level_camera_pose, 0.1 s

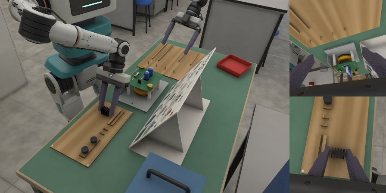R -123 661 678, -20 91 -37, -89 0 46, 42. L 181 558 1048, -43 77 -48, 75 0 -66, 128. Base. Camera 686, 3 65 76, 100 -5 0
R469665420480591463411500546042 L545640512457577452575500434128 B500500500

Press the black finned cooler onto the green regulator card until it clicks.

R469666419489597479411500546042 L545639512
